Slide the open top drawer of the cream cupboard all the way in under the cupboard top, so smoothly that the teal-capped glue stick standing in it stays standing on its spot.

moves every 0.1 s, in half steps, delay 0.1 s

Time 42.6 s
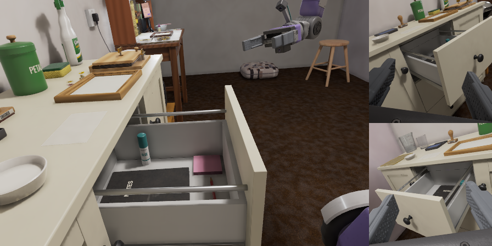C526 R549531427418507442444516581094e619455465 L553543286427507568564542564094e606466230

hold
R499502497499500497500
R499506494501498496500
R496512488500498488500
R493520481500496481500
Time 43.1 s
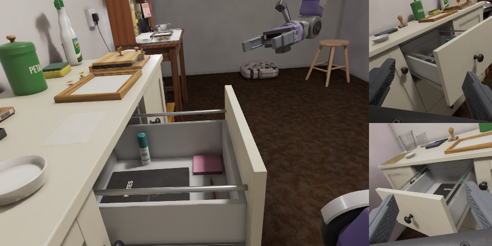C526 R548532426419509442444518581094e618455465 L553543286427507568564542564094e606466230

R490530472501494472500
R488538461503494463500
R485544450502494456500
R485550442504496450500
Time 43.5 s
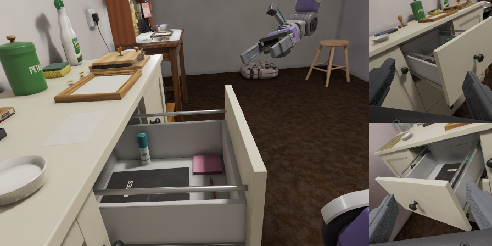C526 R546539419426528439446530579094e613452461 L553543286427507568564542564094e606466230

R486552441506500447500
R487550439509502446500
R487550436511504447500
R489550433512508448500
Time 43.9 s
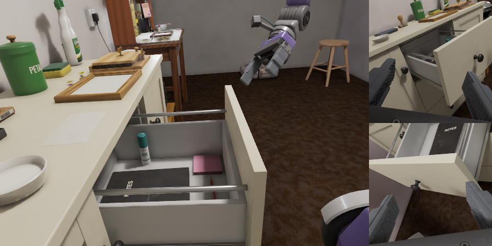C526 R542552404445560442464546581094e599446450 L553543286427507568564542564094e606466230

R488550430514510449500
R488550427516512453500
R484552425519516457500
R485556421520518463500
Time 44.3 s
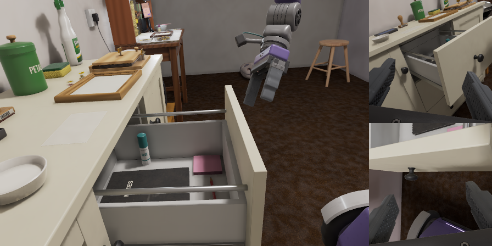C526 R540561390463580452486546587094e588446440 L553543286427507568564542564094e606466230

R485556421519516472500
R482554429520514484500
R481550437518514498500
R479546445516510508500
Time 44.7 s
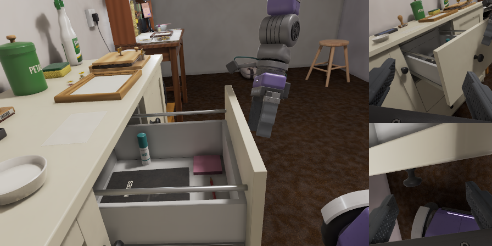C526 R536574374474591467504535594094e573449413 L553543286427507568564542564094e606466230

R480540458513506513500
R484534470511504517460
R487526480508502517460
R491518485506500513460
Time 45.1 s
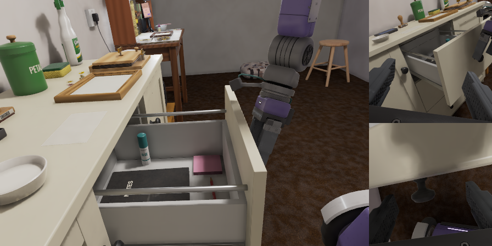C526 R532583365463590477505526596084e569456376 L553543286427507568564542564094e606466230

R492512490503500509469
R496508495503500507500
hold
R501500498501500503500
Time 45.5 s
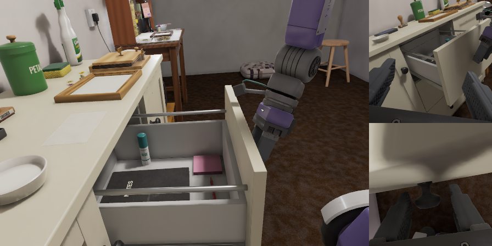C526 R531584364458588479504525597053e570459370 L553543286427507568564542564094e606466230

R500500500
hold
R500500500500500500460
R498500499500500500460
R499500497500500500460
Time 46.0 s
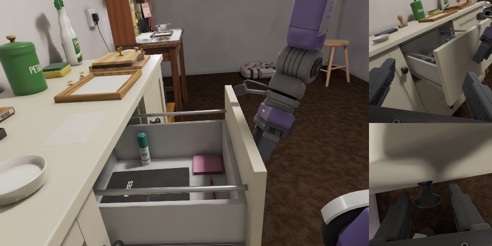C526 R531584364457588479504524597053e570459369 L553543286427507568564542564094e606466230

R498500496
R495498497500500500460
R486500503
R475500502
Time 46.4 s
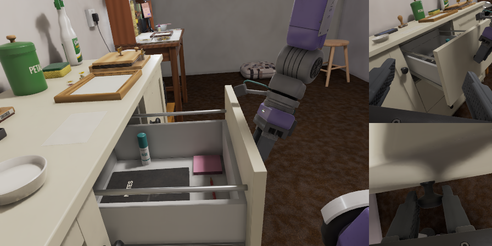C526 R531584363458588479503524597033e570459369 L553543286427507568564542564094e606466230

R465500503501502503500
R459500504499502504500
R450500503500502507500
R443500503499502509500
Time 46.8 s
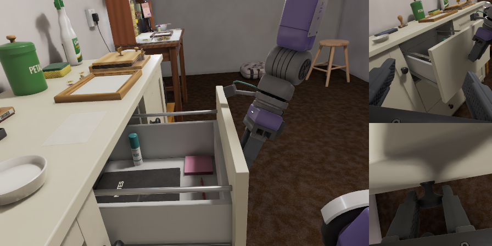C526 R524584363456588480504524597033e569460371 L553543286427507568564542564094e606466230

R436500503498502511500
R428500503498502513500
R423500504497504515500
R421500503497504515500
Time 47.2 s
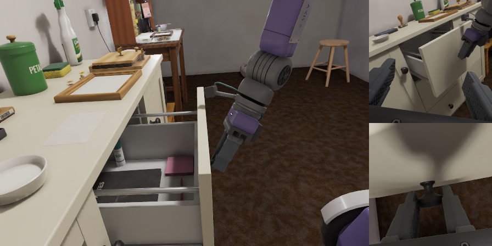C526 R510584364450584482504523597033e568465373 L553543286427507568564542564094e606466230

R423500504497502515500
R423500504497502515500
R426500504498504513500
R430500504498504513500
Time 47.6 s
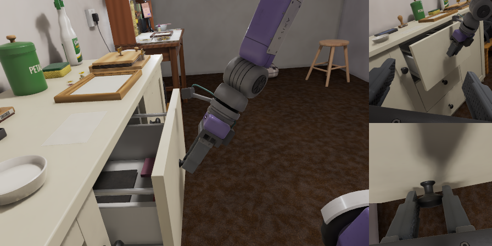C526 R493584364441579483504524597033e566473375 L553543286427507568564542564094e606466230

R438500503500502512500
R446500503498502511500
R456500502497500508500
R463500502498500506500
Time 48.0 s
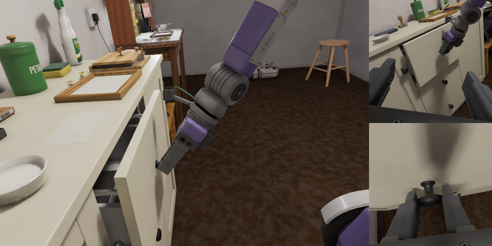C526 R480584365435575485504523597033e566482378 L553543286427507568564542564094e606466230

R470500502498500506500
R477500502
R483500501498500503500
R484500502
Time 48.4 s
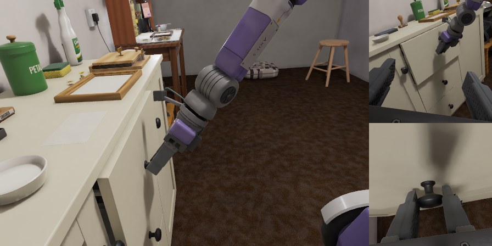C526 R475584365434573485504523597033e566487381 L553543286427507568564542564094e606466230

R484500502498500503500
R484500502
R486500500498500503500
R490500501
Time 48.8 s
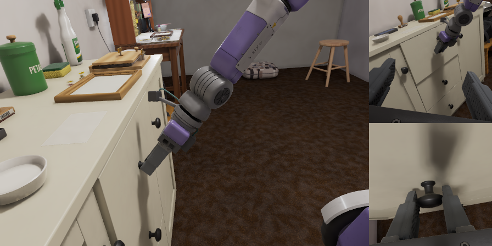C526 R471584365433573485504523597033e566491383 L553543286427507568564542564094e606466230

R493500500
R497500501
R496502499
R493500500497500501500
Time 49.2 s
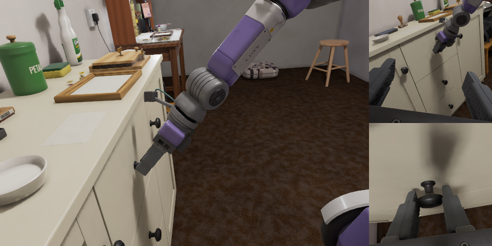C526 R469584365432572485504523597033e566496385 L553543286427507568564542564094e606466230

R493500500
hold
hold
R494500501497500501510
R497500501497500501516
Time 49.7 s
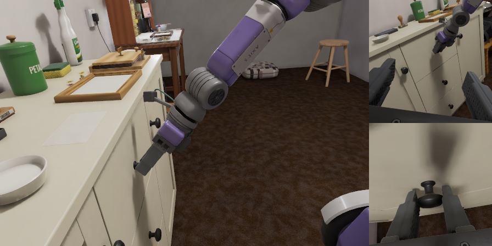C526 R469584365432572485504523597033e567497386 L553542286427507568564542564094e606466230

hold
hold
hold
R502502497499500502540
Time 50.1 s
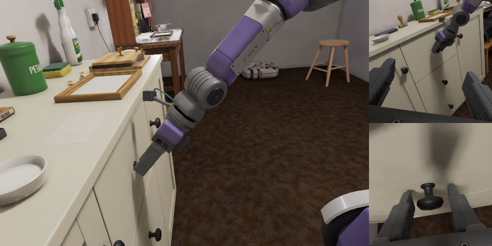C526 R468584366432572485504524597049e567497387 L553543286427507568564542564094e606466230

R507498497500500500540
R513494499500498500530
R526486500
R542480501
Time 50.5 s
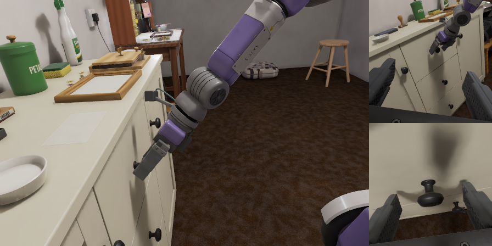C526 R469584365432572484503524597089e566493385 L553543286427507568564542564094e606466230

R561470506
R574470508
R576472509500502500500
R570478506
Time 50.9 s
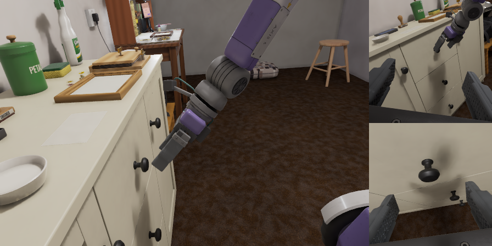C526 R482578366432571484503525597093e567476373 L553543286427507568564542564094e606466230

R552486501
R532494499
R514500500
hold
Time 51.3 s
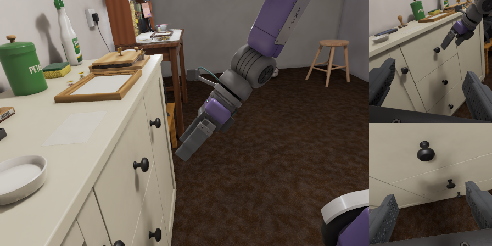C526 R494574367431571484504525597093e569467366 L553543286427507568564542564094e606466230

hold
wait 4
R499502497
hold
hold
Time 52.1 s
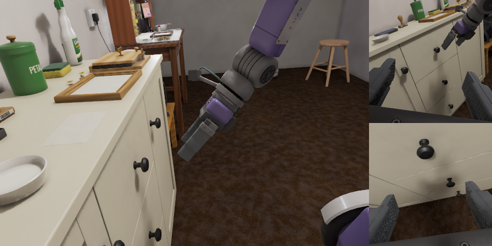C526 R494574367432571484504525597093e569467366 L553543286427507568564542564094e606466230

hold
hold
hold
hold
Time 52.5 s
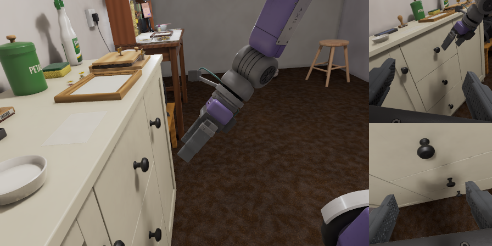C526 R494575367432571484504525597093e569467366 L553543286427507568564542564094e606466230

hold
hold
hold
hold
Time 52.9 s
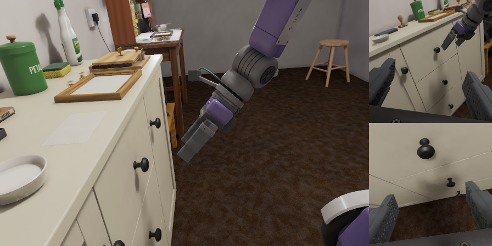C526 R494575367432571484504525597093e569467366 L553543286427507568564542564094e606466230

done
